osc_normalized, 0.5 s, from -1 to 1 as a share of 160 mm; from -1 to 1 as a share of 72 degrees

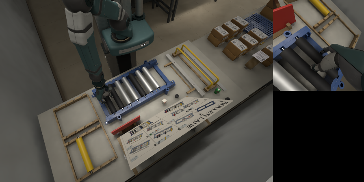R 318 -217 68, -2 51 -86, 19 -84 -50, 19, tips 22 34 126, 21 97 125, 5 41 64. Base. Camera 736 -172 902, -41 15 -90, 40 92 -3

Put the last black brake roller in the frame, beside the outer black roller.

[0.000, 0.000, 0.000, 0.000, 0.000, 0.000, 0.67, -0.009, -0.022, 0.004, 0.000, -0.033, 0.006, 0.000, -0.006, -0.005, 0.000, 0.000, 0.001]
